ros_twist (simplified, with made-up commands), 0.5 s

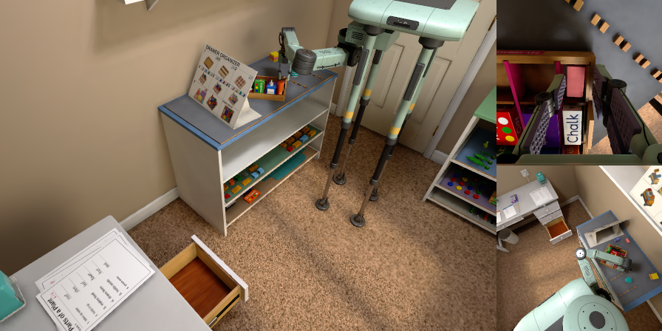R 545 75 817, 0 0 -100, -89 -46 0, 35. Base. Camera -256 1574 1695, 42 -59 -69, -81 -58 1

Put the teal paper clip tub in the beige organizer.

twist: {linear: {x: 0.013, y: -0.238, z: 0.040}, angular: {x: 0.00, y: -0.01, z: 0.00}}
gripper: {position: 0.074}
cmd_vel: {linear: {x: 0.000, y: 0.000}, angular: {z: 0.000}}
